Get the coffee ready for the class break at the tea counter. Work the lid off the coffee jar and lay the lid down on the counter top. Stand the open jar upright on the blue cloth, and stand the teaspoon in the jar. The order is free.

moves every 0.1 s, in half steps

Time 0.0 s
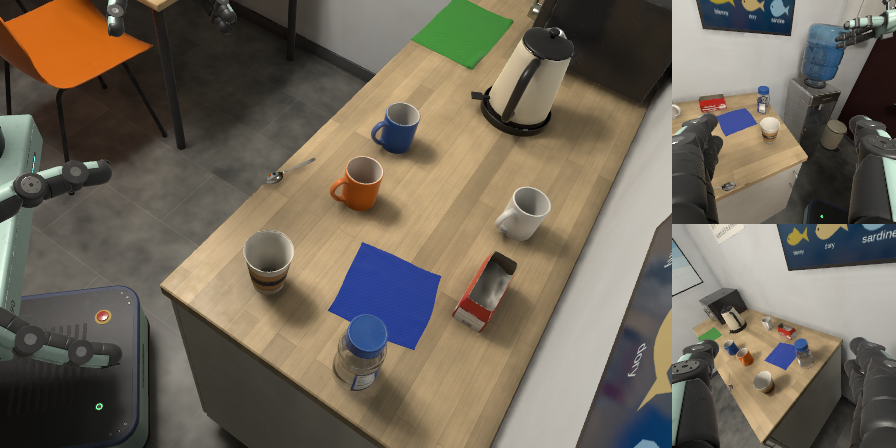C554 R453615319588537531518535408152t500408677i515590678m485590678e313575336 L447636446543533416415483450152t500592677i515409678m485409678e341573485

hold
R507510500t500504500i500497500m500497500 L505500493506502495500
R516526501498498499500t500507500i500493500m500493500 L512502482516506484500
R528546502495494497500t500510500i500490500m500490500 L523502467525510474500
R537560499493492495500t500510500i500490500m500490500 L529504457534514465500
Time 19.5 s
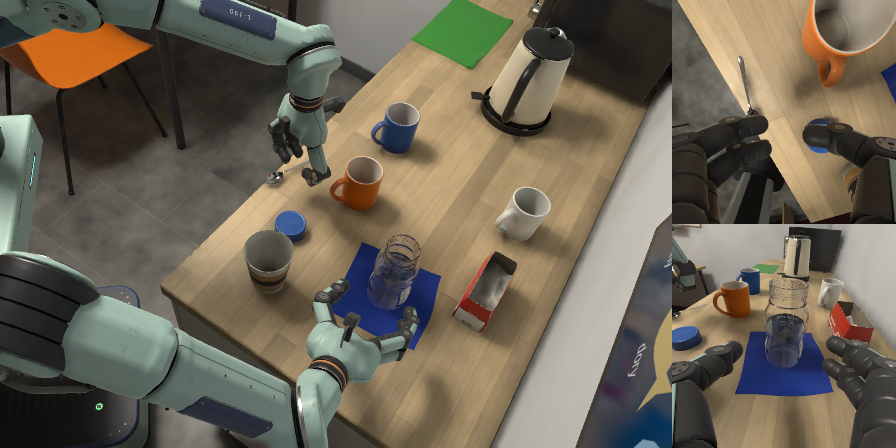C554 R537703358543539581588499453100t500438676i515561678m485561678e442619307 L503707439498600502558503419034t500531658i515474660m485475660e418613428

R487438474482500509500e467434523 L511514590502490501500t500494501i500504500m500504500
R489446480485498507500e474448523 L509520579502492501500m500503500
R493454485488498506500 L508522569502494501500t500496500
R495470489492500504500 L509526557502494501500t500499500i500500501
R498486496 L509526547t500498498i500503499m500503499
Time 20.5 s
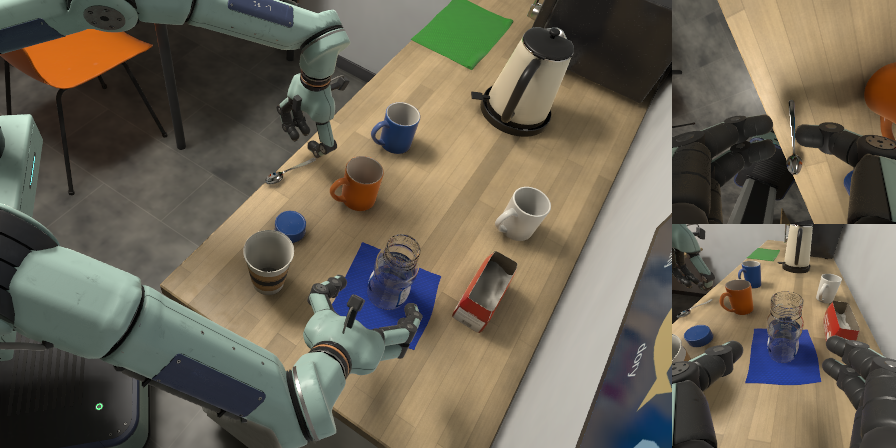C554 R535692353541550577588499453100t500438676i515561678m485561678e435606311 L505717463496600504564506424022t500524659i515479660m485479660e425622441

hold
L502518497
L505536496498502499500
R500500500 L508550496
L508552496
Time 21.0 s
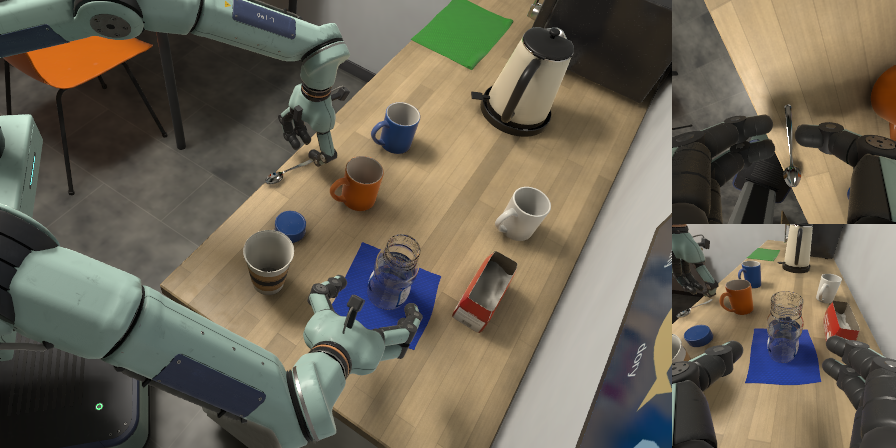C554 R535692353541550577588499453100t500438676i515561678m485561678e435606311 L507724462496600504563505423022t500523659i515479660m485479660e427625441

L506546495501502498500
L502538497
L500526500
L500518500
L500510500
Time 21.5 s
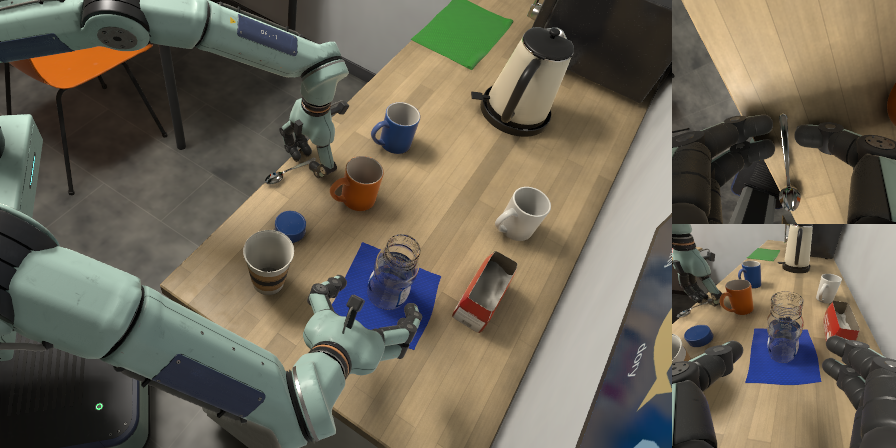C554 R535692353541550577588499453100t500438676i515561678m485561678e435606311 L507732461497600504563505422021t500523658i515479660m485479660e428630441

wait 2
Lt500499501i500502500m500502500
Lt500496501i500505500m500505500
hold
Lt500496501i500505500m500505500
Lt500497501i500505500m500505500
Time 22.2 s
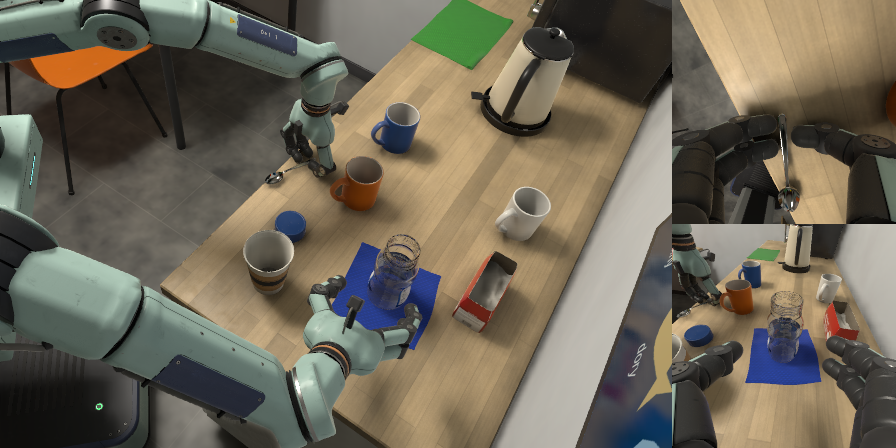C554 R535692353541550577588499453100t500438676i515561678m485561678e435606311 L508732461498600504563505422012t500519658i515484660m485483660e428630441

Li500505500m500505500
R500500500 Lt500497501i500505500m500505500
Lt500497500i500505500m500505500
Lt500496500i500505500m500505500
Lt500496501m500504500
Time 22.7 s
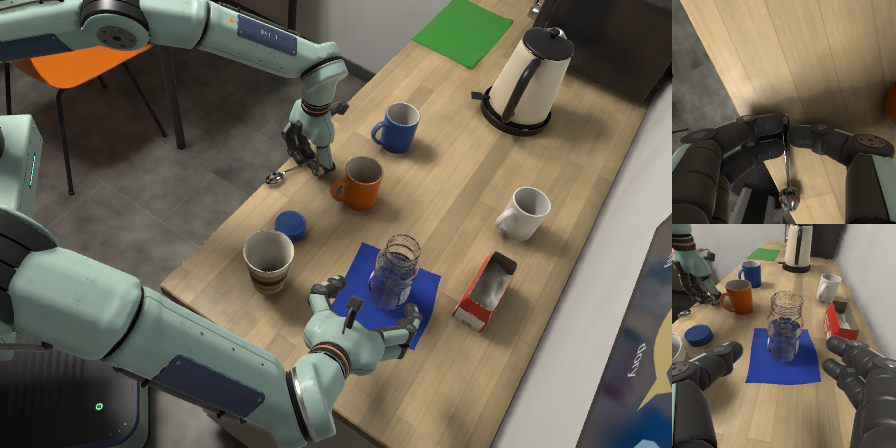C554 R535692353541550577588499453100t500438676i515561678m485561678e435606311 L507732461498600504563505422002t500515658i515490660m485490660e428630441

Lt500500499i500501499m500501499
L499504502t500498498i500502498m500502498
hold
Lt500496499i500503499m500502499
hold
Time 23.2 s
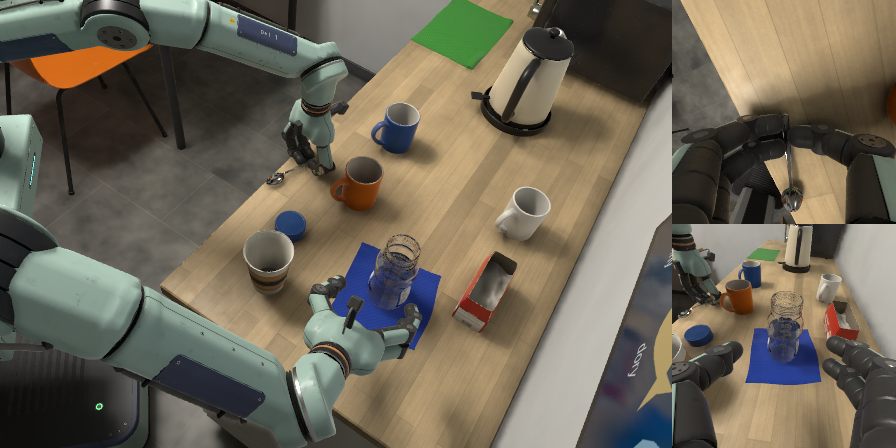C554 R535692353541550577588499453100t500438676i515561678m485561678e435606311 L507732461497600504563505422002t500515658i515491660m485491660e428630441

hold
L499488502
L499472502497502501500
L500448500496504499500
L499432497494506498500
